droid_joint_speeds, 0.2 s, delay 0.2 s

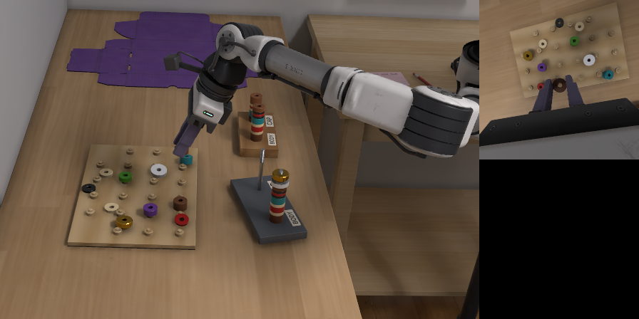R joints -71 109 85 108 89 72 -50, 783 128 131, 42 6 -91, 16 -99 1, 25. Torso joints 580. Base. Camera 570 1344 866, 7 -85 -52, -99 -12 6

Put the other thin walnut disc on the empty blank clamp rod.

[-0.19, 0.03, -0.24, 0.65, 0.03, 0.30, -0.91, 0.84, 0.002, 0.000, 0.000, 0.00]
